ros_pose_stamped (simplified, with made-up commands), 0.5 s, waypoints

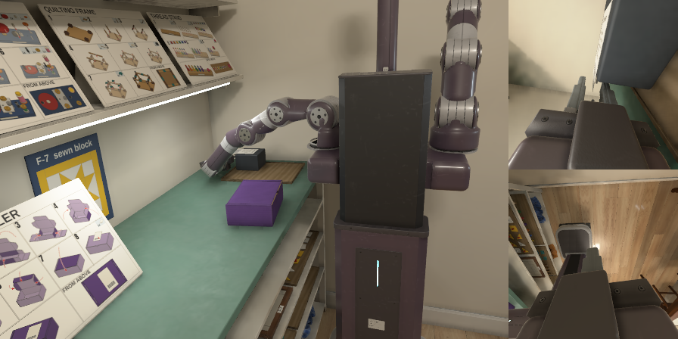R 378 -214 174, 0 -1 -100, 15 -99 1, 0. L 389 705 83, 100 4 0, 0 1 -100, 30. Base. Camera -1185 -58 561, 88 36 -31, 36 -93 -8
right_pose: {position: {x: 0.3785, y: -0.2143, z: 0.1743}, orientation: {x: 0.997, y: 0.078, z: 0.000, w: 0.003}}
right_gripper: {position: 0.0000}
left_pose: {position: {x: 0.3894, y: 0.7050, z: 0.0828}, orientation: {x: -0.507, y: 0.492, z: -0.489, w: 0.512}}
left_gripper: {position: 0.0297}
base: {forward: 0.0000, left: 0.0000, turn_left: 0.000}

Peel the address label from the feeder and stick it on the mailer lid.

right_pose: {position: {x: 0.3783, y: -0.2142, z: 0.1742}, orientation: {x: 0.997, y: 0.078, z: 0.000, w: 0.003}}
right_gripper: {position: 0.0002}
left_pose: {position: {x: 0.3896, y: 0.7044, z: 0.0826}, orientation: {x: -0.505, y: 0.494, z: -0.487, w: 0.514}}
left_gripper: {position: 0.0000}
